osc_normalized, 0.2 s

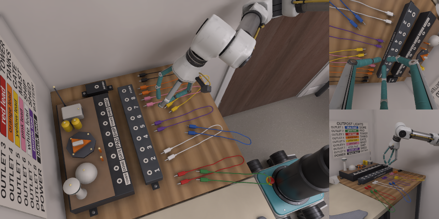R 594 -359 135, 40 -5 -92, 90 -15 40, 20, tips 0 -16 199, 14 8 200, -14 8 200. Base. Camera 756 39 802, -20 -47 -86, -95 32 5

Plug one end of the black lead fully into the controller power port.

[-0.018, -0.357, -0.001, 0.211, -0.151, -0.449, 0.77, 0.000, 0.000, 0.000, 0.000, 0.000, 0.000, 0.000, 0.000, 0.000, 0.000, 0.000, 0.000]
